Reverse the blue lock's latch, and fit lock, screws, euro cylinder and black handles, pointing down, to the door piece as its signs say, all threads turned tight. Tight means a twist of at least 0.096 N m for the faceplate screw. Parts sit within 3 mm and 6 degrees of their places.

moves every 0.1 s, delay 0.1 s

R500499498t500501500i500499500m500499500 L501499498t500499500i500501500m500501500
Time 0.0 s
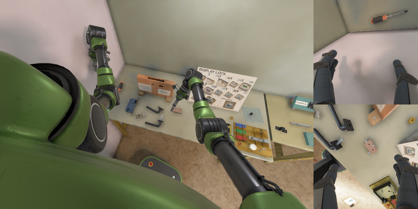C561 R535697361500600500573500569126t500425646i512574647m488574647e548625288 L401658425485588546450533420126t500575645i512426647m488426647e436630333

R504498502505498499500t500509500i500491500m500491500 L502502497499502500500t500491500i500509500m500509500
R510497507512495497500t500512500i500488500m500488500 L506507494497505501500t500488500i500512500m500512500
R519495513522488495500t500511500i500489500m500489500 L511516489495509502500t500489500i500511500m500511500
R527490517529480493500t500510499i500490499m500490499 L516525484492513502500t500489500i500511500m500511500
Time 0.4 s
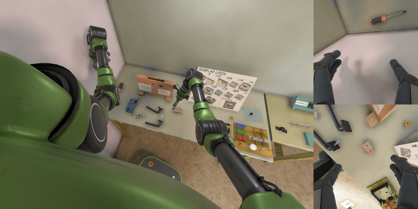C561 R538697364502599511569491572108t500436646i512562647m488562647e549628284 L403660424487589544446531422109t500564646i512438647m488438647e437631332

R532485516532472491500t500511500i500489500m500489500 L522534479489518502500t500497500i500503500m500503500
R534480514531465489500t500511500i500489500m500489500 L527542475486523503500t500484501i500512501m500512501
R533477510527460487500t500512500i500488500m500488500 L530548472484527503500t500496500i500504500m500504500
R532475506523457485500t500511500i500489500m500489500 L531551470483528503500t500499500i500501500m500501500
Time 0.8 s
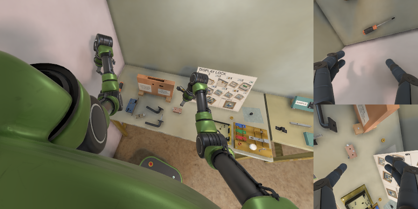C561 R548692370502590544539458582082t500449646i512549647m488549647e550638273 L410673417493594534429519432088t500552647i512447647m488447647e441636326

R531473503518455483500t500511500i500489500m500489500 L532552470482529502500t500488499i500510500m500510500
R531472500515454482500t500511500i500488500m500488500 L532553470482530501500t500502499i500499499m500499499
R530471499511454481500t500512500i500488500m500488500 L533553470482531501500t500503499
R530471497509454480500t500511500i500489500m500489500 L533553469483531500500
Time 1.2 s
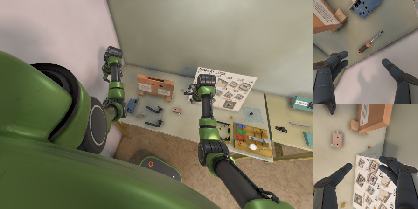C561 R557683372492580559488441580055t500463646i512535647m488535647e552641267 L420690407499599516410506457086t500552646i512449647m488449647e445641320

R530470496507453480500t500509498i500493499m500493499 L533553469483532500500
R530470495506453479500t500503500i500497500m500497500 L533553469483532499500i500499500m500499500
R529469494504453478500t500510498i500493499m500492499 L533552470483532498500
R529469494504454477500t500518495i500486497m500486497 L533552470483531498500
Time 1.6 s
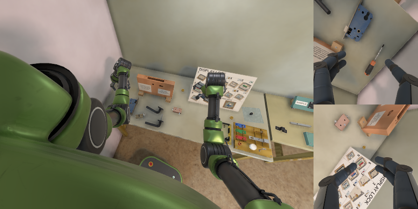C561 R566673371480579557439444556039t500472645i512528647m488528647e555642266 L431707398501600496401501490092t500555645i512446646m488446646e449644315

R528469494503455477500t500505499i500496499m500496499 L530548472485529497500
R528470494502456476500t500493502i500504501m500505501 L527543474487526497500
R525474494501461478500m500508502 L522534479489521497500
R519479495501469482500 L516525484492516498500
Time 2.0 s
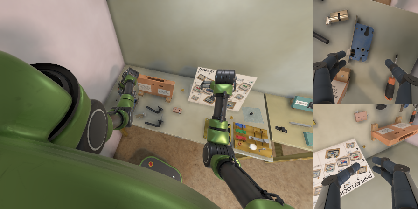C561 R575664369475584548409463517035t500474645i512526646m488526646e557642266 L439722389501598480402504519092t500555645i512446646m488446646e452645313

R513486496500479488500 L511516489495511498500
R507492497500488493500
hold
hold
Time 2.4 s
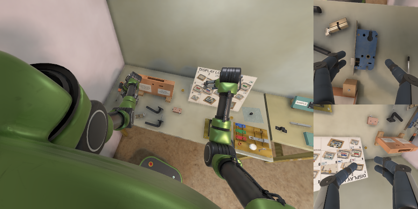C561 R578661368475587543404473500039t500471646i512527647m488528647e558641266 L442726386500597475404507528092t500555645i512446646m488446646e453645312

L500499499500500500500
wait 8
R501499498 L501498498
R501498497 L501498497
hold
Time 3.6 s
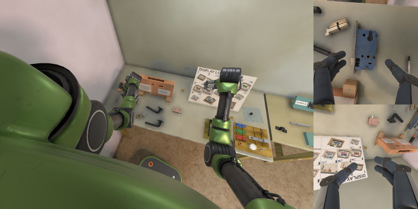C561 R578661368475587543404473500039t500471646i512527647m488528647e558641266 L442726386500597475404507528092t500555645i512446646m488446646e453645312

hold
hold
hold
L501509498
L502519496
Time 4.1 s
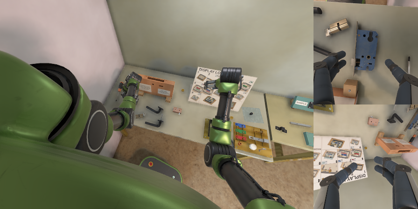C561 R578661368475587543404473500039t500471646i512527647m488528647e558642266 L442726386500597475404507528092t500555645i512446646m488446646e453645312

L502528494
L502530493500500501500
L502529492
L501525492
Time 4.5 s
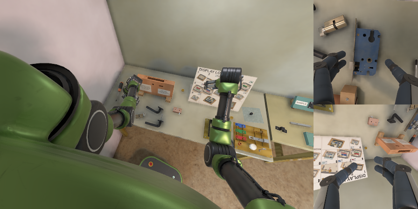C561 R578661368475587543404473500039t500471646i512527647m488528647e558642266 L442735385500597475404507528092t500555645i512446646m488446646e454644315

L501516494
hold
hold
hold
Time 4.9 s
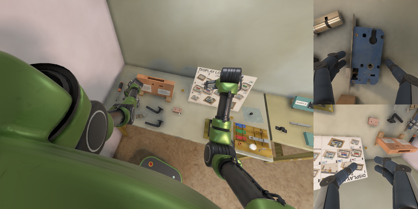C561 R578661368475587543404473500039t500471646i512527647m488528647e558642266 L442740384499597475404506528092t500555645i512446646m488446646e454643317

L500502498
hold
hold
Lt500495500i500505500m500505500
Lt500494500
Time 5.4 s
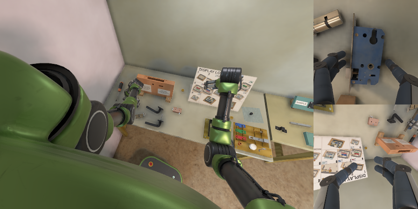C561 R578661368475587543404473500039t500471646i512527647m488528647e558642267 L442740384498597476404505528092t500555645i512446646m488446646e454643317

Li500505500m500505500
Lt500493501i500506500m500506500
Lt500493501
Lt500493501i500505500m500505500
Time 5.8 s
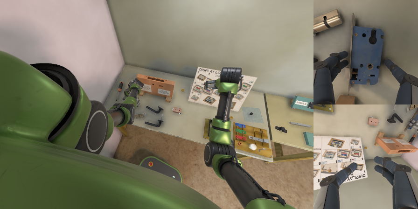C561 R578661368475587543404473500039t500471646i512527647m488528647e558642266 L442740384498597476404505528084t500553645i512453646m488453646e454643317

Li500505500m500505500
Li500505500m500505500
Lt500494500i500505500m500505500
Li500505500m500505500
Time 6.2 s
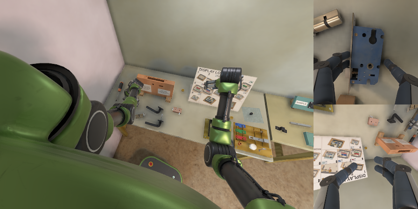C561 R578661368475587543404473500039t500471646i512527647m488528647e558642267 L442740384498597476404505528076t500551645i512459646m488458646e454643317

Lt500496501i500502500m500502500
Lt500486500i500510499m500510499
Lt500473497i500519497m500519497
Lt500463493i500526495m500526495
hold
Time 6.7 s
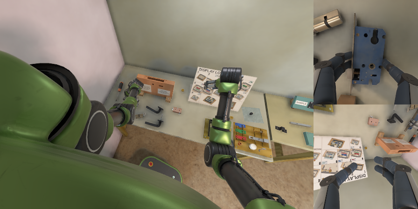C561 R578661368475587543404473500039t500471646i512527647m488528647e558642266 L442740384498597476404505528063t500544645i512464646m488464646e454643317

Lt500464491i500528493m500528493
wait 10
L501500497
R500499498 L501491497
R500499497500499500500 L501480497
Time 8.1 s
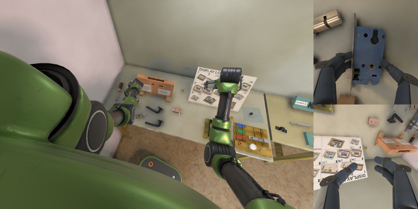C561 R578661368475587543404473500039t500471646i512527647m488528647e558642266 L442740384498597476404505528062t500543644i512464646m488464646e454643316

R500499495499498499500 L503466498
R500498494 L507456498500499499500
R500498493498497499500 L523452494499496496500
R500498493498497499500 L541453492498493492500
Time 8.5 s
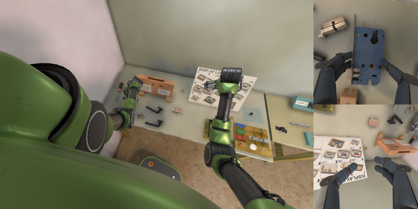C561 R578660367475587542404474498039t500471646i512527647m488528647e558642266 L444730383499597475404506528062t500543644i512464646m488464646e454647309

R500498494498497499500 L558457490497491487500
R500498494498497498500 L569462489496491484500
R499498493498496498500 L575466488495492480500
R499499493498496498500 L578468488495494478500
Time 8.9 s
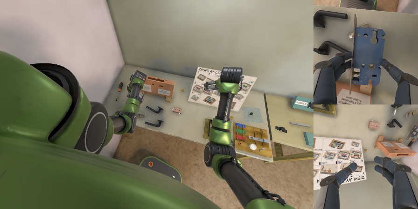C561 R578660366475589539403475496039t500471646i512527647m488528647e558642266 L461718380514595473404520518062t500543644i512464646m488464646e457647307

R498501494498496499500 L579470488495495476500
R498503496 L580471489496497476500
R498504499 L580472491497498475500
R499505500 L580472492497499474500
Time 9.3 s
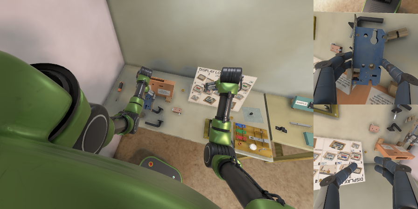C561 R577661364475590536403476492039t500471646i512527647m488528647e558642266 L487709376538587470411543512062t500543644i512464646m488464646e460647307

R499505501 L580472494498500474500
R499505501 L580472495499500474500
R498505501 L581472497501499474500
R498505500 L581472500501497474500
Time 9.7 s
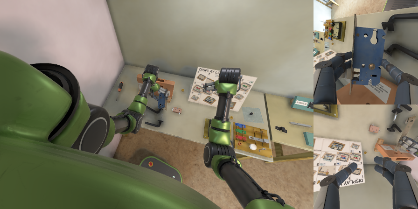C561 R576662365475590536403476492039t500471646i512527647m488528647e557642265 L512700374560573468426566511062t500543644i512464646m488464646e464646308

R499504500 L581472503502495474500
R499504500 L581472506502494474500
R499503500 L580472509503493474500
R499503500 L578473511503492475500
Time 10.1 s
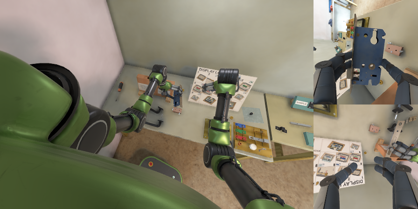C561 R576664366475590536403476492039t500471646i512527647m488528647e557642265 L538692375579554472446584510062t500543644i512464646m488464646e468644310

R499502500 L572474512503492477500
R499502500 L563477511503492480500
L549481509503493484500
R499501499 L535486506502495488500
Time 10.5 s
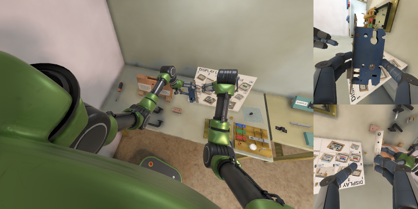C561 R575665366475590536403476492039t500471646i512527647m488528647e557642265 L560684378592534480467594509062t500543644i512464646m488464646e473642312

L520490503
L510494501501498496500
L503497500
hold
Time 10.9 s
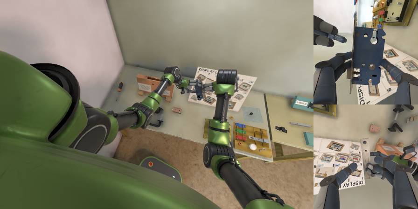C561 R575665366475590536403476492039t500471646i512527647m488528647e556642265 L568681380595527484474596509062t500543644i512464646m488464646e475641313

hold
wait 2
R498507502499499499500
R495515506499498499500
R493522509
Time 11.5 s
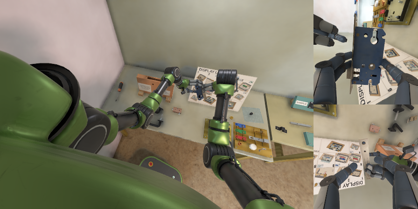C561 R575667367475590535403476492039t500471646i512527647m488528647e556642266 L568681380595527484474596509062t500543644i512464646m488464646e475641313

R492524509500498500500
R492523508
R493520507500499500500
R495513504
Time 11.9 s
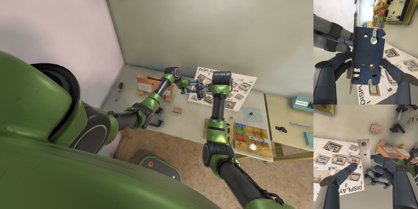C561 R573674370474590534403476490039t500471646i512527647m488528647e556642266 L568681380595527484474596509062t500543644i512464646m488464646e475641313

hold
hold
hold
hold
